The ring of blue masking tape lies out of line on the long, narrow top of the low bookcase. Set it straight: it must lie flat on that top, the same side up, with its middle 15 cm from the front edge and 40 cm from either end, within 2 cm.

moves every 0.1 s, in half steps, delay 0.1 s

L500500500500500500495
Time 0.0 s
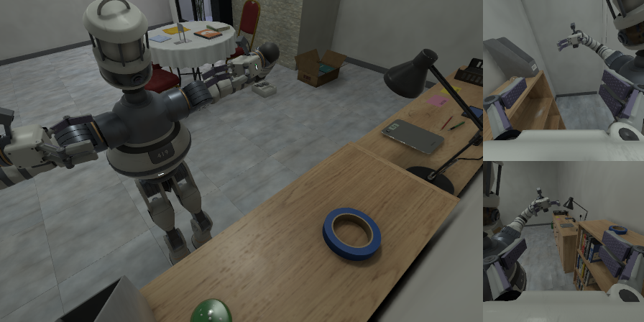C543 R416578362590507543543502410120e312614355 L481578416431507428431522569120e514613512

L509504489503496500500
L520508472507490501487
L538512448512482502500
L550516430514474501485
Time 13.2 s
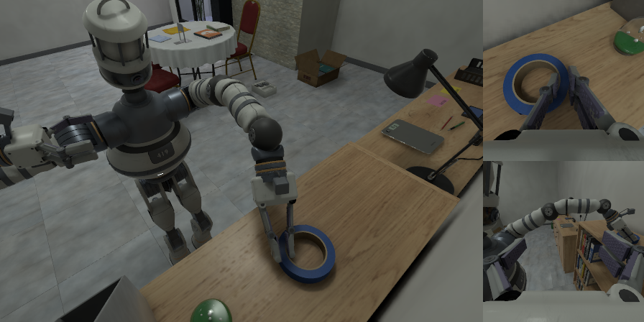C543 R416578362590507543543502410120e312614355 L516615310511567426401500486016e484583414

hold
hold
hold
L500500500500500500535
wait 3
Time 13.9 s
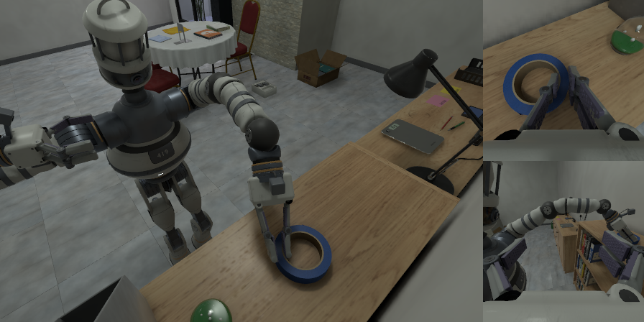C543 R416578362590507543543502410120e312614355 L515615310510567426401500486016e484581415

hold
hold
hold
hold
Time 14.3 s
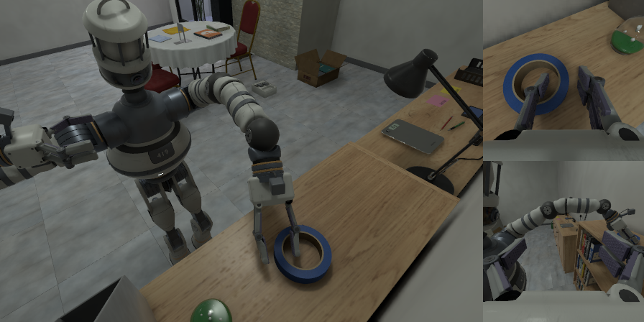C543 R416578362590507543543502410120e312614355 L515615310510567426401500486051e484581415

L499492507
L497478523
L494460545
L491446565
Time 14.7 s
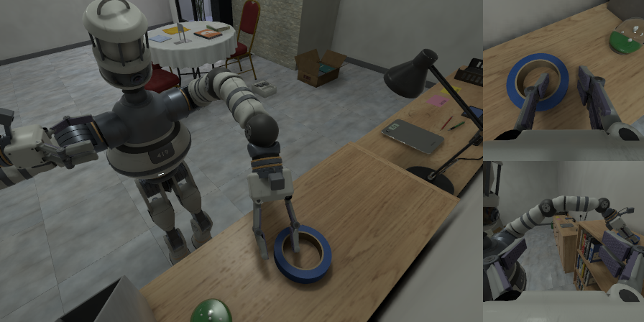C543 R416578362590507543543502410120e312614355 L515613312510567426401500486051e484579416

L488436578501500498540
L486430587503500500540
L487434588502500501540
L488438584502500501540
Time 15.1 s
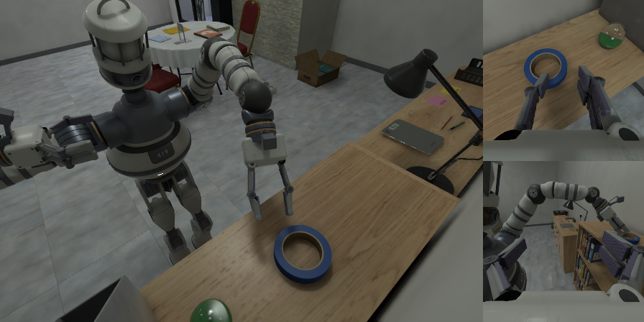C543 R416578362590507543543502410120e312614355 L512601327511566426401501486054e482563430

L489448574502500501540
L492458560503500500534
L494472542
L498486522
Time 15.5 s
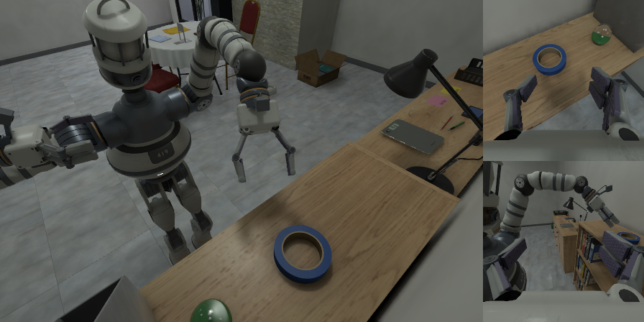C543 R416578362590507543543502410120e312614355 L510591340511566426401501485092e479553444

hold
hold
hold
hold
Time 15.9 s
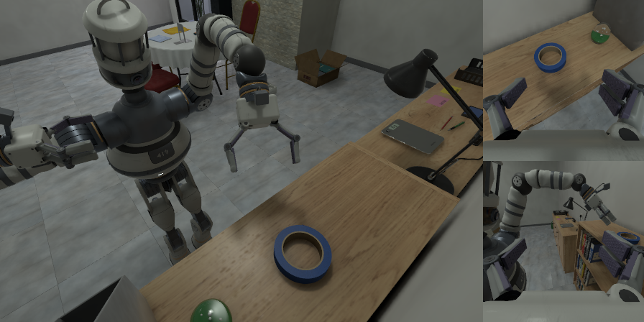C543 R416578362590507543543502410120e312614355 L510590342511567427401501486119e478552447

hold
hold
hold
hold
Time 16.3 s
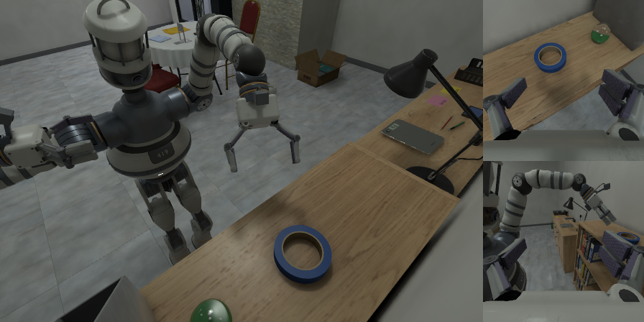C543 R416578362590507543543502410120e312614355 L510590342511567427401501486119e478552447

hold
hold
hold
hold
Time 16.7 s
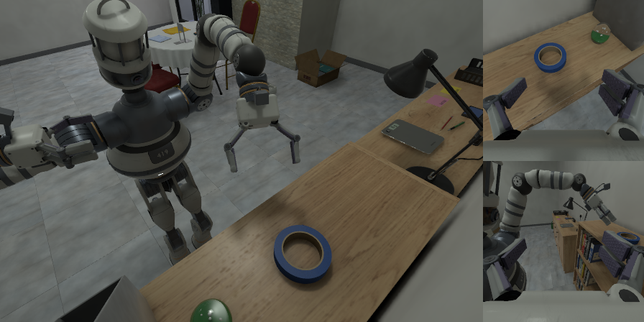C543 R416578362590507543543502410120e312614355 L510590342511567427401501486119e478552447

done
